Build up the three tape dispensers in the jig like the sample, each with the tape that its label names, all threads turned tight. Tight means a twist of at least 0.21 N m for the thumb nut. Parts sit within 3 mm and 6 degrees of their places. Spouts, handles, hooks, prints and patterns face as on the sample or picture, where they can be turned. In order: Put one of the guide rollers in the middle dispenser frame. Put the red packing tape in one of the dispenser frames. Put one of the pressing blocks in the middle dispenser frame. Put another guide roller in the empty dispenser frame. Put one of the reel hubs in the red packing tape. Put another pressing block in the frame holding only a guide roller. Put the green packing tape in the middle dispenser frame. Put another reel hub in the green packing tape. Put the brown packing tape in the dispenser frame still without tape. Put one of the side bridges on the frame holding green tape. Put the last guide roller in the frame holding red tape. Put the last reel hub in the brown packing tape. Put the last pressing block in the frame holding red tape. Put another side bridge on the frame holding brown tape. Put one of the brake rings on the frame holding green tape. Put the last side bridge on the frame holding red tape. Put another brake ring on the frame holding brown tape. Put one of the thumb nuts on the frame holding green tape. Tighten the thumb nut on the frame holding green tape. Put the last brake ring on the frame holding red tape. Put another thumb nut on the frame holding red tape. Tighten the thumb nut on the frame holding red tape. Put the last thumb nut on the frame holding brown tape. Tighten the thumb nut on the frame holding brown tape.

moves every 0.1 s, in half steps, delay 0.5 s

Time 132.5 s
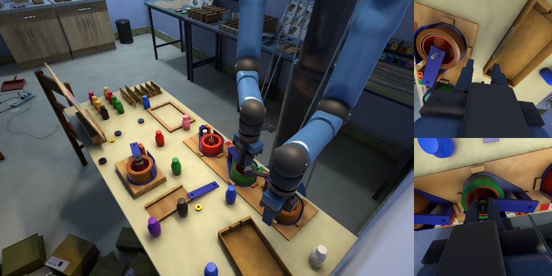C541 R530660392500600500437500577020e535604472 L544655338500600500431500428037e594606400

R493460496
R481462489
R458472478500502500510
R433484468
R417492462
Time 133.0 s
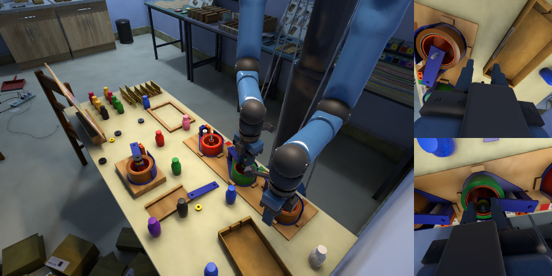C541 R531660392500600500437500577030e535604472 L544655338500600500431500428037e594606400

R412498458500502500500
R412510458 L500500500
R415524461
R429542467
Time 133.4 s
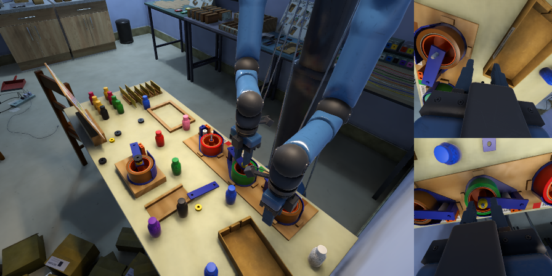C541 R527652391500600500437500577030e534603469 L544655338500600500431500428037e594606400

R448560475499502502500
R469566484
R487556494
R497536500
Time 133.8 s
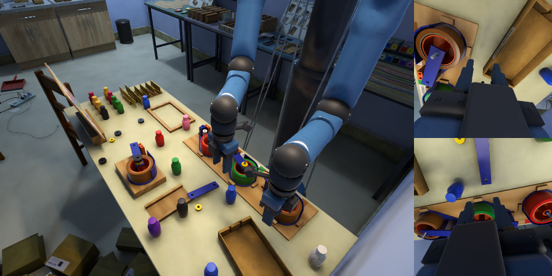C541 R507652381501600500438500578040e527598458 L544655338500600500431500428037e594606400

R500514500
R501502498500500500500
hold
R502500501
